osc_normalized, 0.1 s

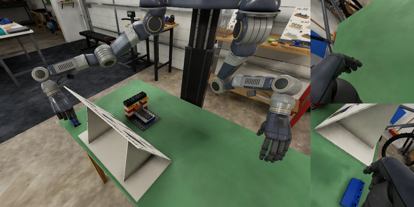R 505 -466 39, 0 0 -100, 31 95 0, 63, tips 15 -7 125, 15 99 126, 6 44 74, -10 40 66, -21 39 60. L 289 370 65, 0 0 -100, -99 -11 0, 96, tips 15 12 123, 21 -106 124, 4 -106 125, -13 -107 122, -28 -104 102. Base. Camera 780 168 563, -68 -37 -63, -46 89 -2

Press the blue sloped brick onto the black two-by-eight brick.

[0.000, 0.005, -0.028, 0.000, 0.000, 0.000, -0.33, 0.000, 0.000, 0.000, 0.000, 0.000, 0.000, 0.000, 0.000, 0.000, 0.000, 0.000, 0.000, 0.000, 0.000, 0.000, 0.000, 0.000, 0.000, 0.000, 0.000, 0.000, -1.00, 0.000, 0.000, 0.000, 0.000, 0.000, 0.000, 0.000, 0.000, 0.000, 0.000, 0.000, 0.000, 0.000, 0.000, 0.000, 0.000, 0.000, 0.000]
